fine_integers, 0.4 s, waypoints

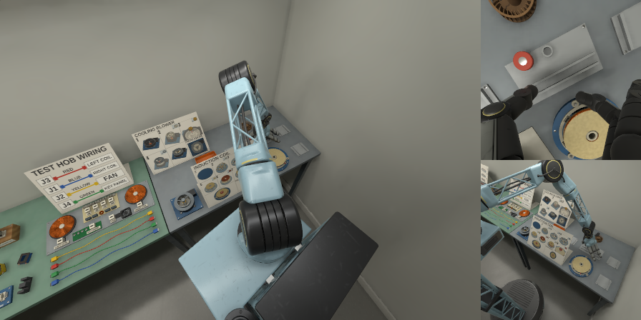R 589 -574 74, 12 -18 -98, -67 -74 6, 68, tips 0 -55 176, 30 123 159, 0 36 164, -30 124 157. Base. Camera -5 156 1132, 43 -38 -82, -67 -75 0
58939,-57400,7448,28019,-10773,2618,6808,0,-5523,17601,3034,12300,15859,0,3615,16443,-3034,12449,15720,0,0,0

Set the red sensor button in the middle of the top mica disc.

64157,-56170,7219,26459,-12526,3603,4935,0,-3800,15964,3034,12506,15714,0,3315,16043,-3034,12440,15729,-9,0,-5
